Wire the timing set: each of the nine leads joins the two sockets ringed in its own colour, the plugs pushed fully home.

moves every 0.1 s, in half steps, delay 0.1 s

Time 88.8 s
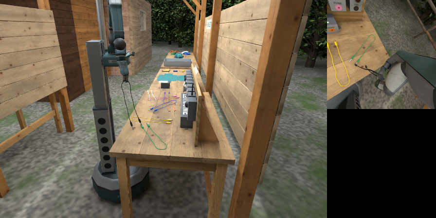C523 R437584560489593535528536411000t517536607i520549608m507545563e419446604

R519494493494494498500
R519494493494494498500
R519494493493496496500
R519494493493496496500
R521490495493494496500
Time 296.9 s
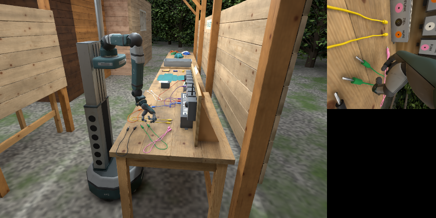C523 R473657550488576436599516501014t518527607i518567608m506544574e453521579

R500534521500496500500
R500542524500496500500
R501538520499496499500
R502534513
R502528504
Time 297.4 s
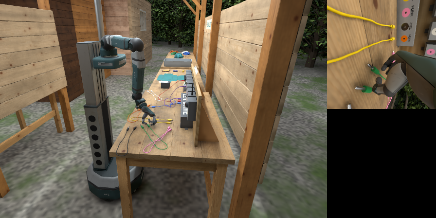C523 R473666555490576435599516503014t518527607i518567608m506544574e455531581

R501516501
hold
R499502501
Rt500505500i501496501
hold
Ri501495500
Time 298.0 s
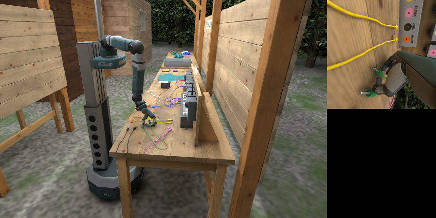C523 R473667555491576435599515503010t518529607i518565608m506544574e455533581

Rt500502500i501495500
Rt500502500i500495500
Rt500499500i500495500
Ri500499499
Rt500501498i500498498m500500499
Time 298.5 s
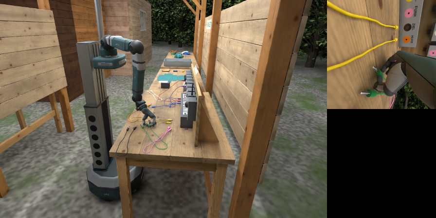C523 R473667555491576435599515503006t518531607i518559608m506544574e455533581

Rt501505498i501497498m500500497
Ri501496498
Rt501505498i501495498m500500497
Rt500504499m500500497
Ri501495498m500500497
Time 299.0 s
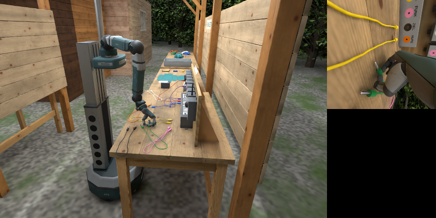C523 R473668555491576435599515503003t518534605i518559607m506544570e455533581

Rt500504499i501494498m500500497
Rm500500497
R499502499503502500500m500500497
R499502499517514499500t500503499m500500497
R498502496531530495500i501495498
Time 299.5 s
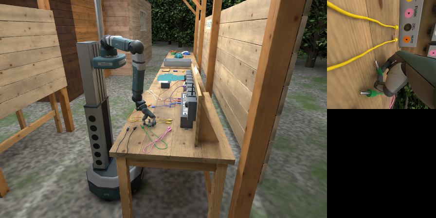C523 R473667555490577437599515502003t518534606i518559608m506544565e455532581

R498502496539542492500m500501498
R498502496542550489500t500502499
R497502497542554486500
R499504499537556485500i500496498
R499504499533556481500
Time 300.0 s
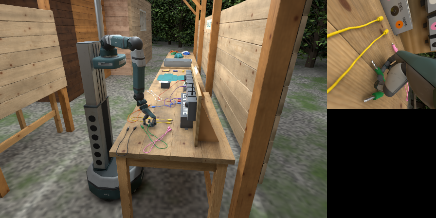C523 R473668556480595476592510463003t518534606i519558607m506545563e453526579

R497506497530558478500
R497506497527558476500
R496506499525558474500m500500501
R496506499522558472500
R496506499519558469500
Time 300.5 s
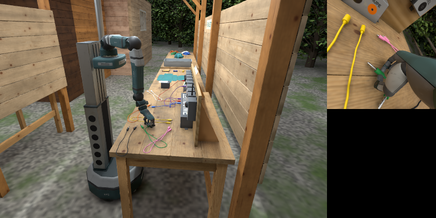C523 R473669557495600504568507427003t518534606i518558607m506545563e450527577

R496506502516556466500
R496506502515556462500
R496506502512552460500
R496504502510550455500
R497504503506542457500
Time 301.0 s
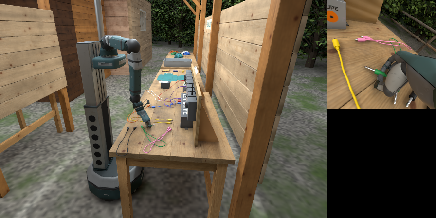C523 R474669558531594511529502404002t518534606i518558607m506545564e449533575

R499502501502534462500
R499500501501520474500
hold
hold
hold
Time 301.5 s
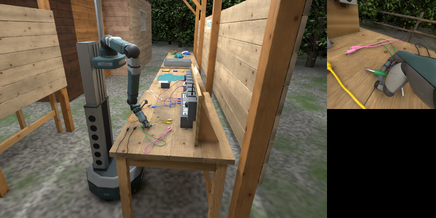C523 R475669558553585505509500400003t518534606i518558607m506545564e448539575

R499474499t500505498i501494498m500499501
R500446500t501508496i502491496
R501422501m500500499
R505418510503500500500t501505498i501495498
R518432537513500498500t500504498
